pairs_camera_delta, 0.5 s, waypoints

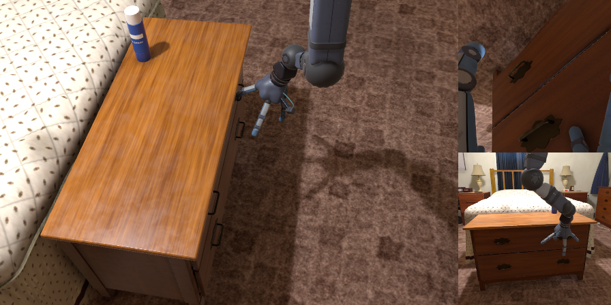R 95 -143 1463, -35 50 79, -92 -35 -18, 150, tips 0 -86 147, 115 0 129, 0 86 146, -114 0 129. Base. Camera 1158, -5 -60 -80

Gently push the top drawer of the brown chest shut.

position x=+22 y=+3 z=-3 rotation rx=-0.2 ry=+0.7 rz=-0.9 grip=-1 thumb thumb_x=+0 thumb_y=+1 thumb_z=+0 index index_x=+0 index_y=+0 index_z=+0 middle middle_x=+1 middle_y=+14 middle_z=-7 ring ring_x=+0 ring_y=+0 ring_z=+0 | base forward=+0 left=+0 turn_left=+0.0
